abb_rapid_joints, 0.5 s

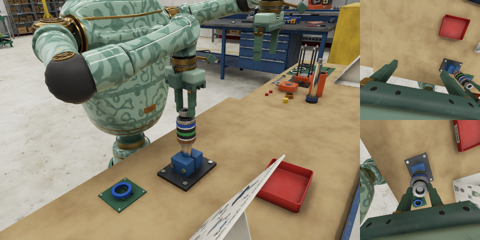R joints 89 27 -79 116 -136 124 142, 385 -75 217, 0 0 -100, 99 -11 0, 37. L joints 112 41 -89 96 147 -125 99, 485 210 332, 0 0 -100, 0 -100 0, 110. Torso joints 351. Base. Camera 787 -565 510, -58 67 -46, 77 64 -4
T_ROB_R: MoveAbsJ [89.0,27.0,-79.5,116.5,-135.7,123.7,142.1], vmax, fine, tool0;
T_ROB_R: g_MoveTo 37.0;
T_ROB_L: MoveAbsJ [112.5,41.5,-89.0,95.7,147.3,-125.0,99.4], vmax, fine, tool0;
T_ROB_L: g_MoveTo 110.0;
Set_torso [351.2];
Set_base [0.0,0.0,0.0];

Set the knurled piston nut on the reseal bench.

T_ROB_R: MoveAbsJ [97.0,27.8,-87.8,116.6,-125.5,113.0,88.1], vmax, fine, tool0;
T_ROB_R: g_MoveTo 0.0;
T_ROB_L: MoveAbsJ [112.5,41.5,-89.0,95.6,147.3,-125.0,99.4], vmax, fine, tool0;
Set_base [0.2,0.0,0.0];
